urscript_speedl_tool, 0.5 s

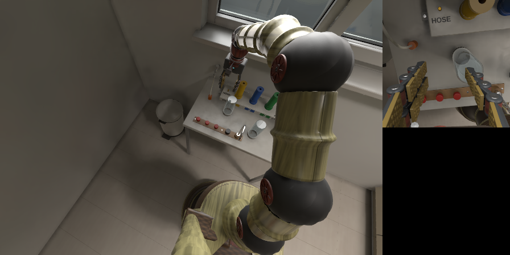R 201 678 570, 1 100 0, 87 -1 -48, 60. Base. Camera 1612, 0 90 43, 100 0 0

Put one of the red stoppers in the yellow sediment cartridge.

speedl(in_tool([-0.223, -0.127, 0.014, 0.01, 0.00, -0.02]), a=5)
rq_move(139)
set_base([0.000, 0.000, 0.000])
